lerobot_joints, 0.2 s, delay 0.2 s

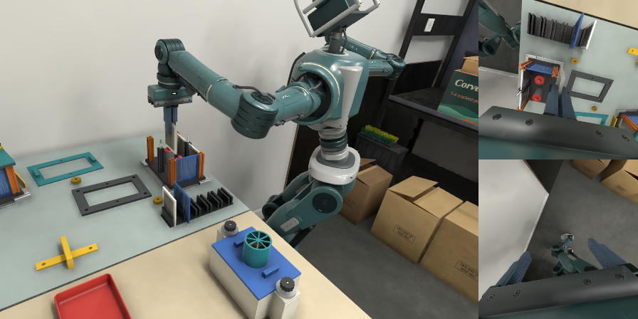R joints 89 143 -68 137 -73 104 -104, 102 -469 217, 0 0 -100, -98 -18 0, 110. L joints 123 83 -108 105 -82 104 -7, 377 440 225, -1 0 -100, 50 87 0, 4. Torso joints 379. Base. Camera -97 1149 613, 29 -82 -49, -91 -39 11
{"right_j1.pos": 89.2, "right_j2.pos": 143.0, "right_j3.pos": -67.6, "right_j4.pos": 137.0, "right_j5.pos": -73.4, "right_j6.pos": 104.1, "right_j7.pos": -103.9, "right_grip.pos": 100, "left_j1.pos": 123.1, "left_j2.pos": 82.7, "left_j3.pos": -108.0, "left_j4.pos": 105.1, "left_j5.pos": -82.1, "left_j6.pos": 103.7, "left_j7.pos": -7.4, "left_grip.pos": 3, "t1.pos": 379.3, "forward.pos": 0.0, "left.pos": 0.0, "turn_left.pos": 0.0}

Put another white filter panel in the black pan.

{"right_j1.pos": 89.2, "right_j2.pos": 143.1, "right_j3.pos": -67.6, "right_j4.pos": 137.0, "right_j5.pos": -73.3, "right_j6.pos": 104.1, "right_j7.pos": -103.9, "right_grip.pos": 100, "left_j1.pos": 117.7, "left_j2.pos": 76.0, "left_j3.pos": -109.2, "left_j4.pos": 102.7, "left_j5.pos": -82.0, "left_j6.pos": 96.3, "left_j7.pos": -4.0, "left_grip.pos": 0, "t1.pos": 379.3, "forward.pos": -0.1, "left.pos": 0.0, "turn_left.pos": 0.0}
